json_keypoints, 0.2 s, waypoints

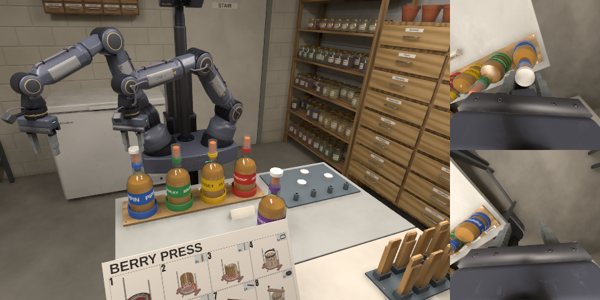R 280 -542 1031, 0 0 -100, -49 -87 0, 60. L 337 -263 1025, 0 0 -100, -48 -88 0, 41. Base. Camera 1269 -270 1447, -84 32 -43, 34 94 2
{"right": {"points": [280.5, -542.3, 1151.4, 299.9, -507.2, 1031.3, 260.2, -577.0, 1031.4]}, "left": {"points": [337.3, -262.9, 1145.0, 322.2, -289.6, 1025.0, 351.6, -236.0, 1025.0]}, "base": [0.0, 0.0, 0.000]}

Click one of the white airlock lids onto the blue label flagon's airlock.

{"right": {"points": [280.5, -542.1, 1151.4, 299.9, -507.1, 1031.3, 260.2, -576.9, 1031.4]}, "left": {"points": [337.5, -263.2, 1140.2, 324.4, -285.2, 1020.2, 349.4, -240.6, 1020.2]}}
